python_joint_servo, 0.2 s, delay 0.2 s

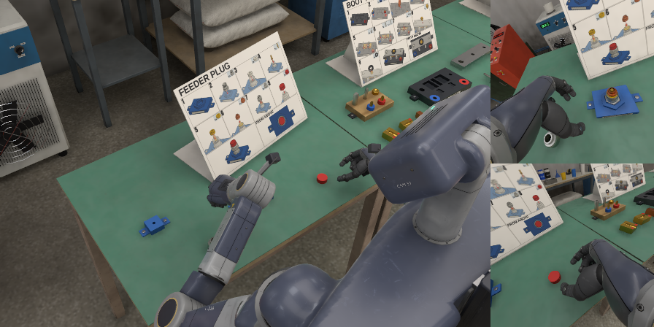R joints -8 -7 38 119 25 -61 36, 461 -313 53, 54 46 -70, 65 -76 0, 27, tips 16 18 124, 15 76 125, 6 43 75, -10 40 66, -21 39 59. L joints 20 50 -69 100 15 -89 78, 528 18 87, 12 -26 -96, -96 -28 -4, 55, tips 15 -12 124, 24 -83 126, 6 -82 125, -10 -40 66, -22 -39 59. Torso joints 528. Base. Camera -155 479 1051, 57 -42 -71, -59 -81 0
right.servo_j([-0.147, -0.121, 0.665, 2.071, 0.434, -1.058, 0.635])
right.gripper.move(0.027)
right.move_thumb(0.016, 0.018, 0.124)
right.move_index(0.015, 0.076, 0.125)
right.move_middle(0.006, 0.043, 0.075)
right.move_ring(-0.010, 0.040, 0.066)
right.move_little(-0.021, 0.039, 0.059)
left.servo_j([0.355, 0.873, -1.203, 1.753, 0.259, -1.554, 1.367])
left.gripper.move(0.055)
left.move_thumb(0.015, -0.012, 0.124)
left.move_index(0.024, -0.083, 0.126)
left.move_middle(0.006, -0.082, 0.125)
left.move_ring(-0.010, -0.040, 0.066)
left.move_little(-0.022, -0.039, 0.059)
torso.move(0.528)
base.move(0.000, 0.000, 0.000)

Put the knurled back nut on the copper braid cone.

right.servo_j([-0.147, -0.121, 0.664, 2.071, 0.433, -1.058, 0.636])
right.move_thumb(0.015, 0.018, 0.124)
right.move_middle(0.006, 0.044, 0.075)
right.move_little(-0.020, 0.039, 0.060)
left.servo_j([0.581, 0.884, -1.309, 1.881, 0.366, -1.596, 1.049])
left.gripper.move(0.047)
left.move_thumb(0.015, -0.016, 0.124)
left.move_index(0.024, -0.078, 0.126)
left.move_middle(0.006, -0.078, 0.125)
left.move_little(-0.021, -0.039, 0.059)
